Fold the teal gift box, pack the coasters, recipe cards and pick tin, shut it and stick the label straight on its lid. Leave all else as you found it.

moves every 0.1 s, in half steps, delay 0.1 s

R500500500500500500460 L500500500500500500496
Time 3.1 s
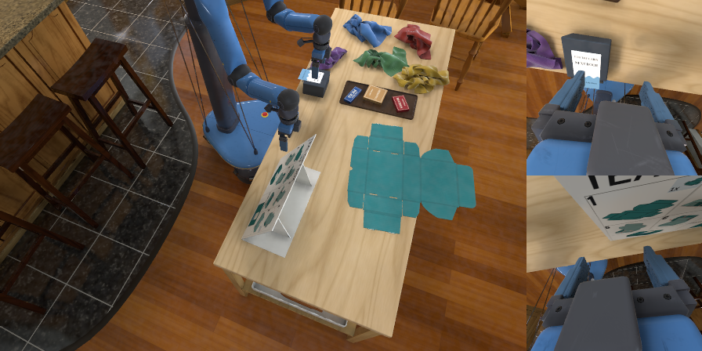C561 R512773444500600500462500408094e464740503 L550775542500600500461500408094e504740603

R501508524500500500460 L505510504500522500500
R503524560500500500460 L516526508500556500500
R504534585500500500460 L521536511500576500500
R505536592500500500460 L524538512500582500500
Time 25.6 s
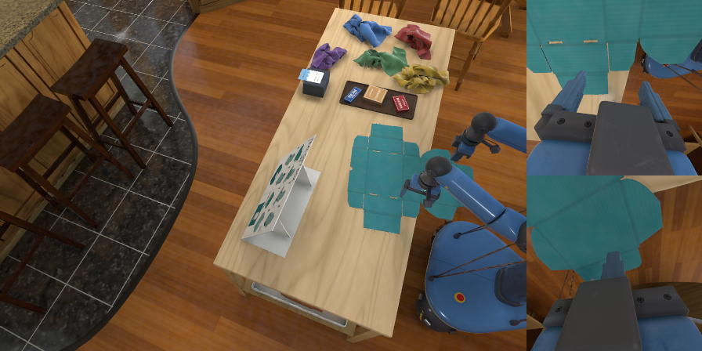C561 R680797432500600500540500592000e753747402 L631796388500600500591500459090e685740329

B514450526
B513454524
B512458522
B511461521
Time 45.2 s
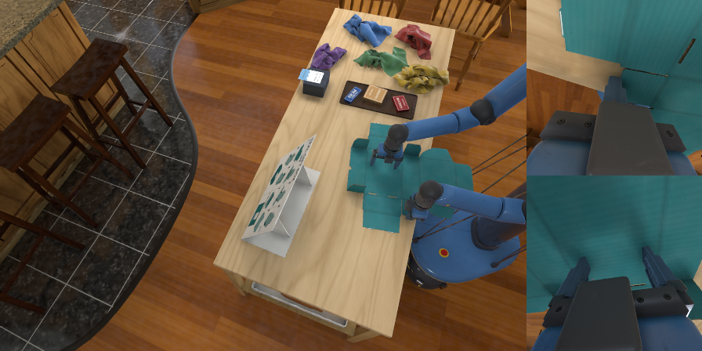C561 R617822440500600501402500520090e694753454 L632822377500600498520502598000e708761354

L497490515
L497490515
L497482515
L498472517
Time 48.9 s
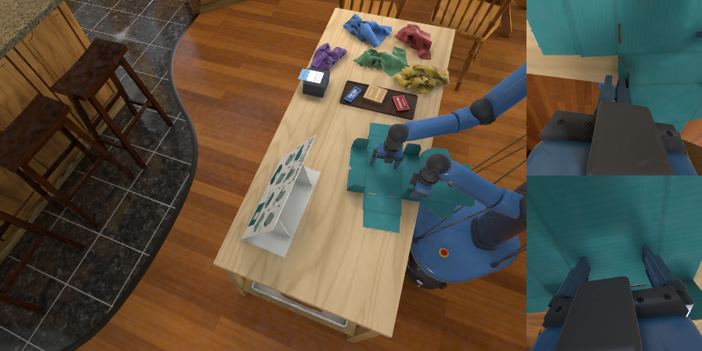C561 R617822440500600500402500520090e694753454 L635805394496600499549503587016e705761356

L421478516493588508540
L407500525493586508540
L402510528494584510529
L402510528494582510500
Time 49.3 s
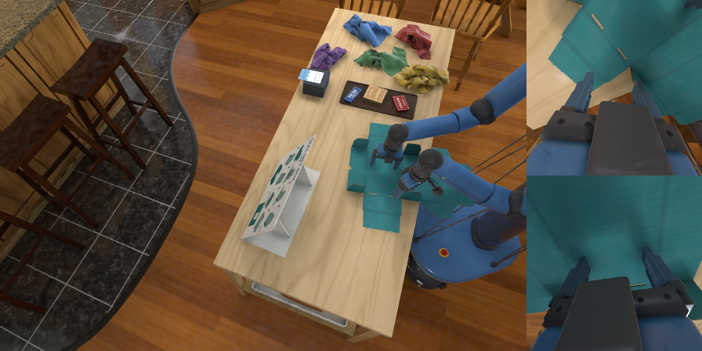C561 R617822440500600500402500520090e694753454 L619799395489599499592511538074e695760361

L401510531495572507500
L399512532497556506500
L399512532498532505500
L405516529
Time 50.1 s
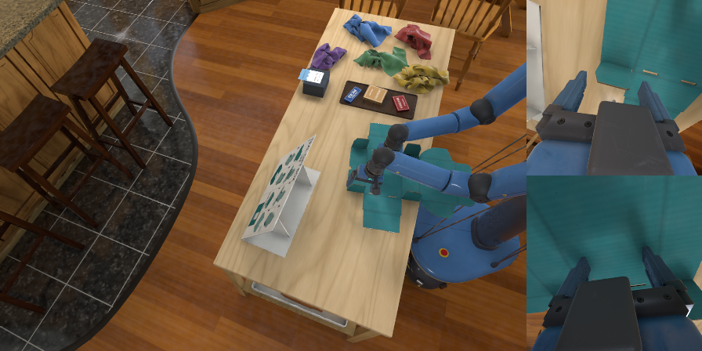C561 R617822440500600500402500520090e694753454 L582809407483598503597517481089e665749373

L508540498
L519510497500500500500
L519490497501500497500
L514480497500500496500
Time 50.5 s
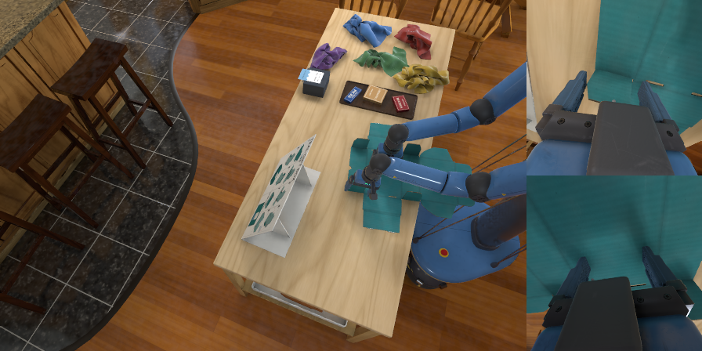C561 R617822440500600500402500520090e694753454 L583817406483598503597518481089e666749373

L516476496498500492500
L521472496498500488500
L526470493497500486500
L532472492496500484500
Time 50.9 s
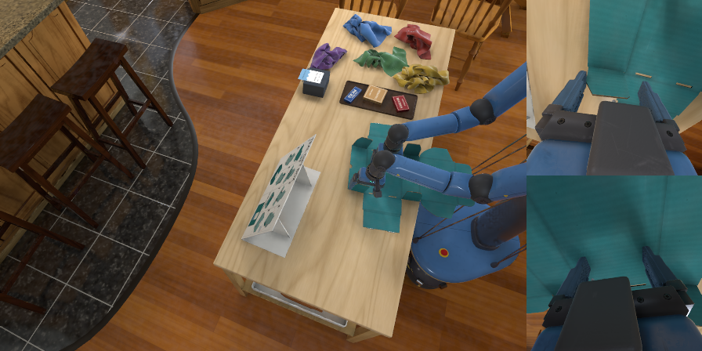C561 R617822440500600500402500520090e694753454 L587811406488599503597513481089e667750372

L538476491496500484500
L543480491497500486500
L545488490497500490500
L546496490499500494500
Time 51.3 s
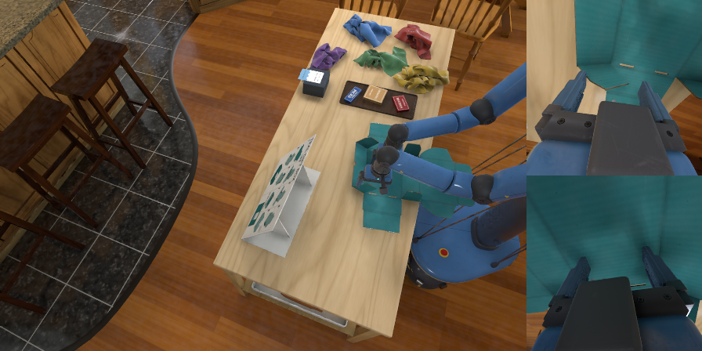C561 R617822440500600500402500520090e694753454 L595805404497600501598503481089e669751372

L548502489
L546508490
L546514490
L545516490
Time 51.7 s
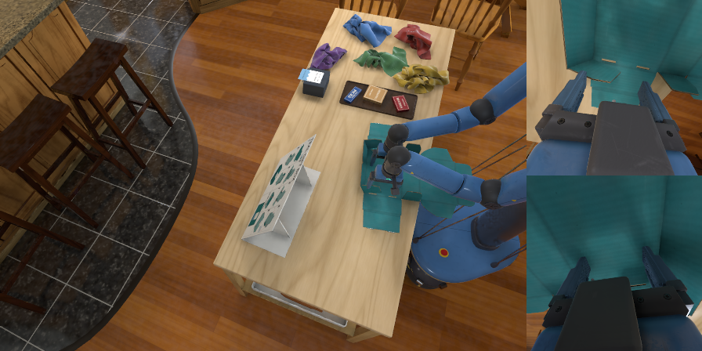C561 R617822440500600500402500520090e694753454 L605804402498600501598502481089e677755369

L529516494
L510514497
hold
hold
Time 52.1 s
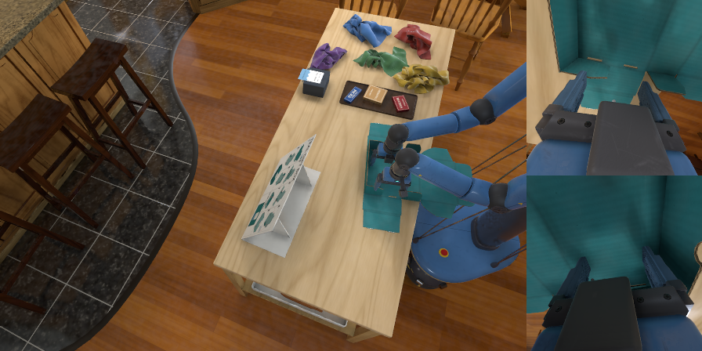C561 R617822440500600500402500520090e694753454 L611805401498600501598502481089e683757366

hold
R501476497496502500460
R500428496490502503460
R491394496483500506460
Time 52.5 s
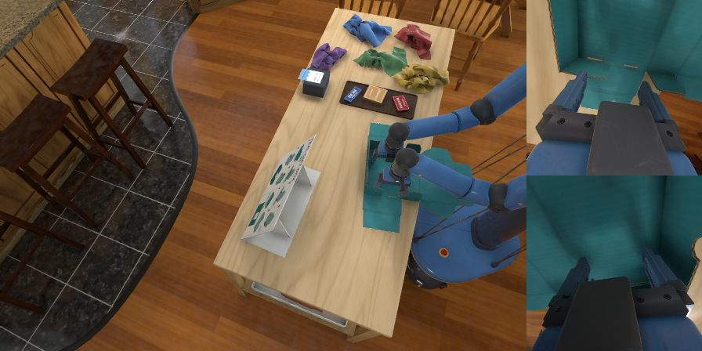C561 R617818439500600498402501520089e695753454 L611805401498600501598502480088e683757366

R487396497476500506460
R461422516473500505473
R432454535471498506500
R418496538471498506500
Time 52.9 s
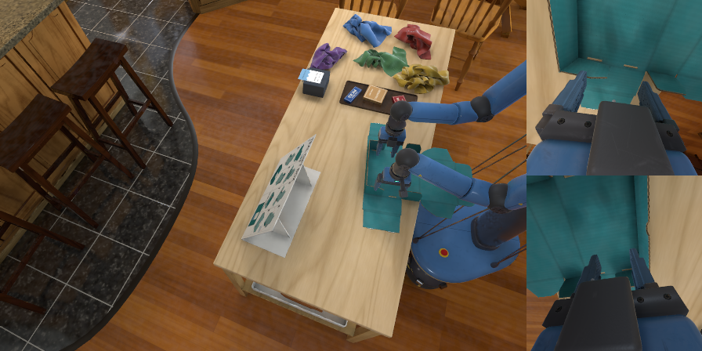C561 R613800440496599483402500519050e694753457 L611805401498600501598502480089e683757366

R424530528475498504500
R453552509486500503500
R479558490
R495540487
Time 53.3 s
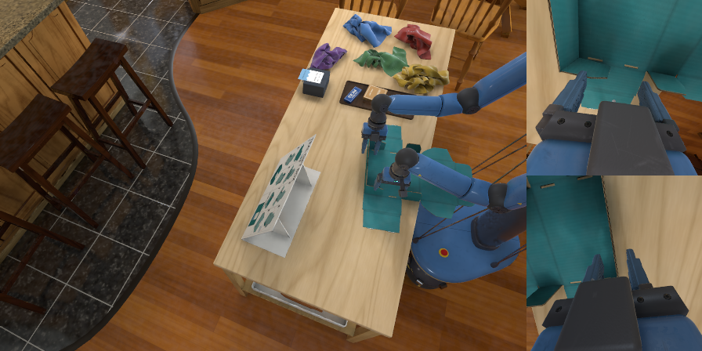C561 R598806445494594466402500518040e682747462 L611805401498600501598502481088e683757366

hold
R499502498500500500500
R500502500500500500460
hold
hold
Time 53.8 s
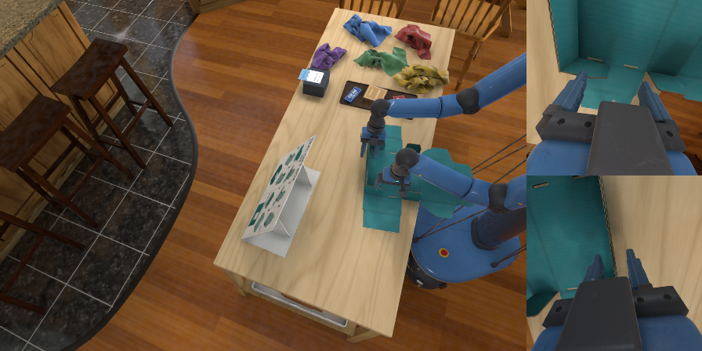C561 R598809444493594466402500518040e681746462 L611805401498600501598502481088e683757366

hold
hold
hold
hold
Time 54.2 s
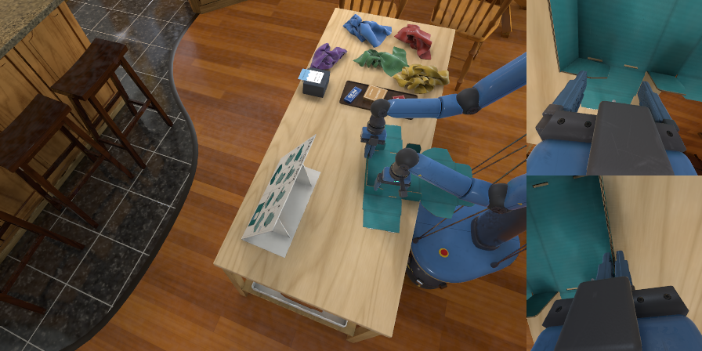C561 R598809444493594466402500518004e681746462 L611805401498600501598502480088e683757366

hold
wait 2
L504502498
R498508501 L521480496
R498514501500500500500 L541458492
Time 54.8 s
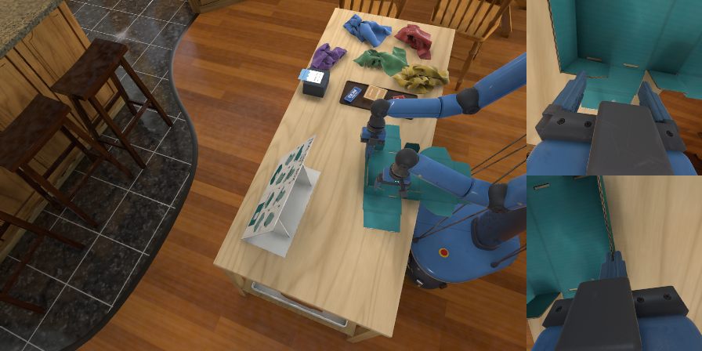C561 R598809444494594466402500518002e681746462 L611805401499600501598501480089e683757366

R500516500 L562468488499498498500
L580496486
L587512485
L580520486
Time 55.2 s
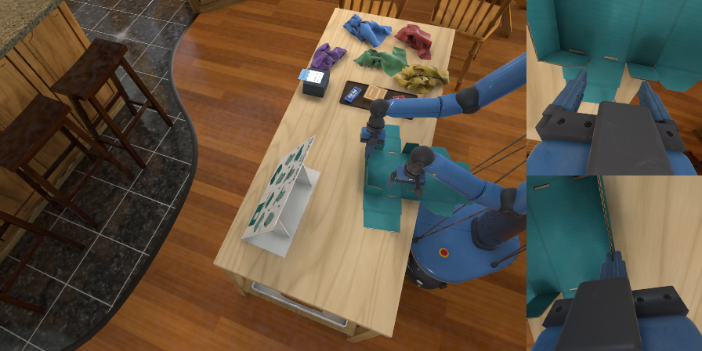C561 R598809444494594466402500518002e680746462 L624800399500600500598500481089e693759362

L556542491
L529562496
L511566499
L498556501
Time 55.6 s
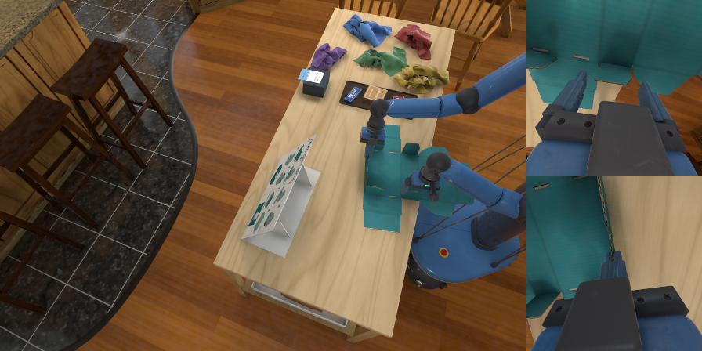C561 R598809444494594466402500518002e680746462 L638808396500600500598500481089e705761356

L488532502
L479508504
L478488505
L479478504
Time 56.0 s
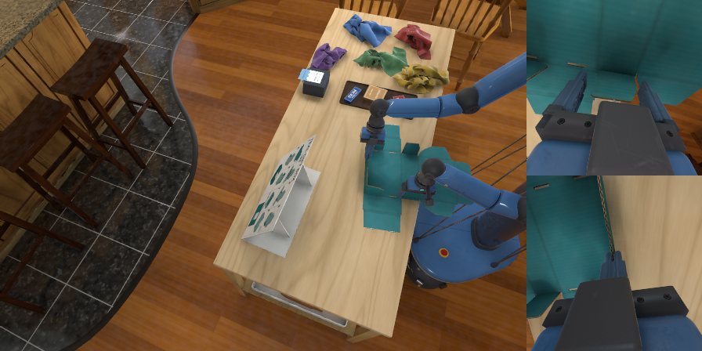C561 R598809444494594466402500518002e680746462 L636816397500600500598500481089e704761356

L479474504
L473474505
L467474506
L462474509
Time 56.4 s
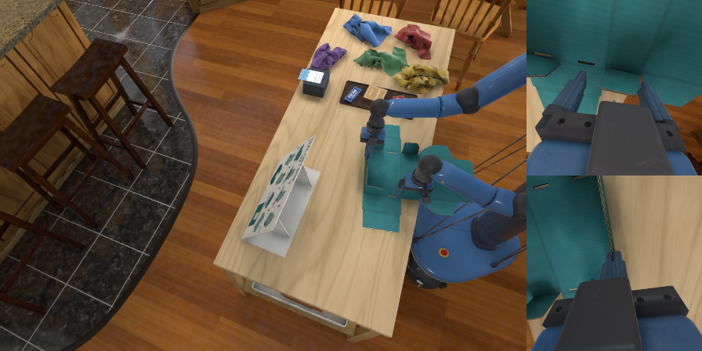C561 R597809444493594466402500519002e680746462 L632810397500600500598500481089e700760358

L456476511
L452480511501498502500
L449486510
L447492511
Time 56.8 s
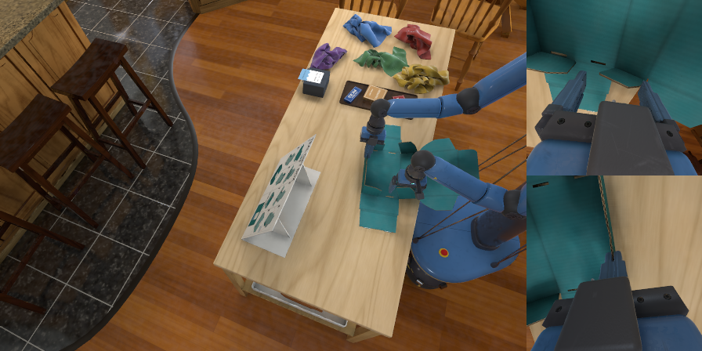C561 R597809444492594467402499521002e681746462 L624805399501600500598499482089e693759362

L445498511
L445506511
L446514510505500502500
L452518507510500502500
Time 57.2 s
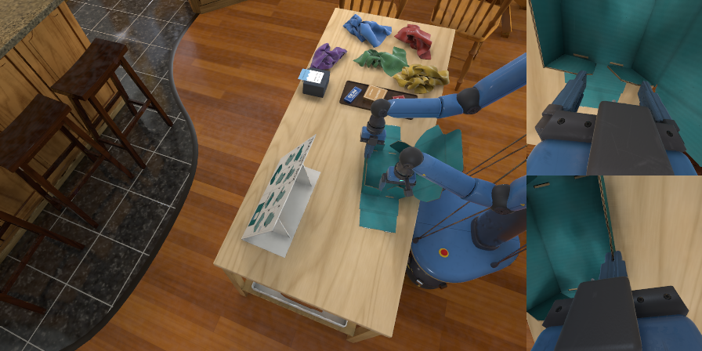C561 R597809444492594467402499521003e681746462 L614803401501600500598499482089e684757366

L469520505508500503500
L488518502504500503500
hold
L500514500
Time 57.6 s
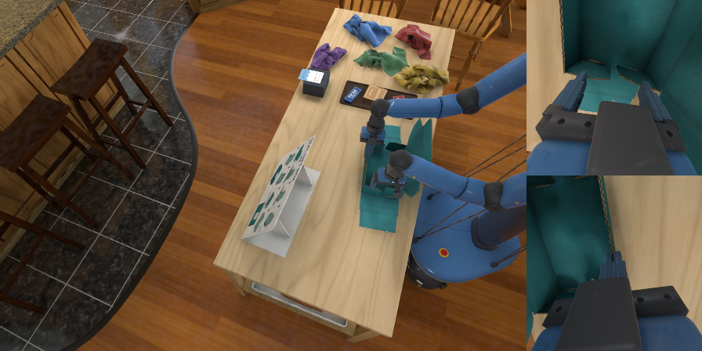C561 R597809444492594467402499521003e681746462 L607805402502600505598499482088e678755367

hold
hold
R506516499499492498517
hold
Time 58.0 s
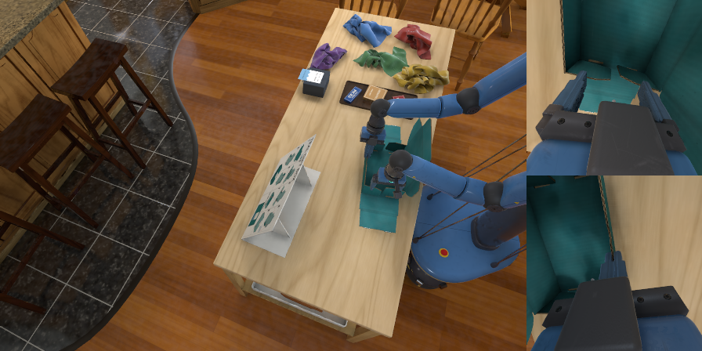C561 R597809444492594467402499521003e681746462 L607805402502600505598499482088e678755367

hold
R504514498
R499500503500498500500
R506466520502504499500
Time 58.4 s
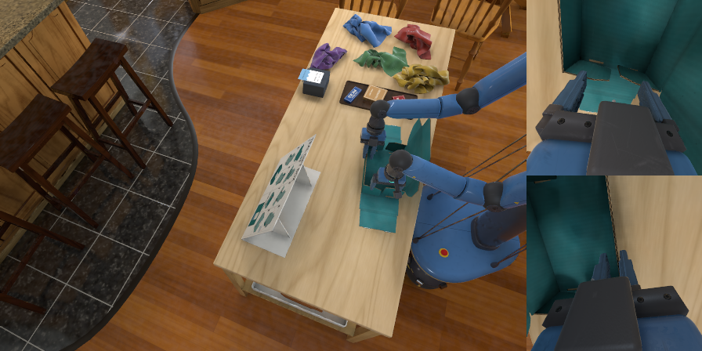C561 R598811444493594466402500519020e681746462 L607805402501600505598500482089e679755367

R518440543503514496500
R529446564504538491500
R540470578507562487480 L504514498498500501478
R547488586510572484500 L504516498
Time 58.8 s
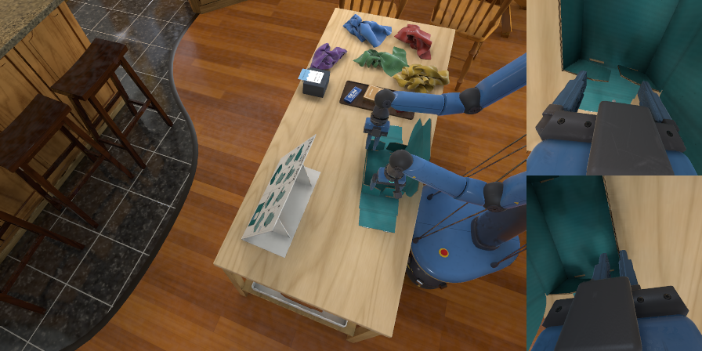C561 R601802453492595469405502533020e686749464 L607805402501600506598500482089e679755367

R549500587510574484500 L504518498
R551504586510574484500
R551504586510574484500
R551502586510574484500
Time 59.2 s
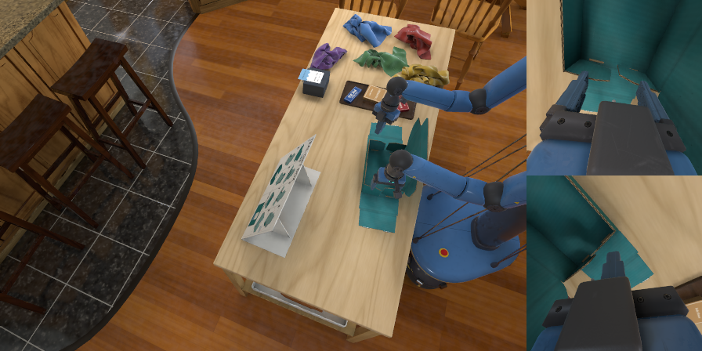C561 R612800471489598482437507578000e696754467 L607805402501600505598500482076e679756367

R554502587510574484500 L501512497500500500500
R551508586510574484500
R545520583510572484500
R530546568509558486500
